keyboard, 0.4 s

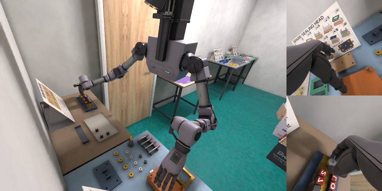R -562 735 1190, -1 100 -1, -58 0 81, 19, tips 14 26 124, 22 61 125, 5 60 125, -12 41 57, -27 39 53. L 148 596 344, 0 100 0, 69 0 73, 96, tips 15 12 123, 26 -105 124, 5 -106 125, -16 -106 122, -40 -102 103. Base. Camera 795, 4 51 86, 100 -8 0

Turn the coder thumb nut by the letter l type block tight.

R> d1 e27 x15 ring 0 2 -1 little 0 1 -1
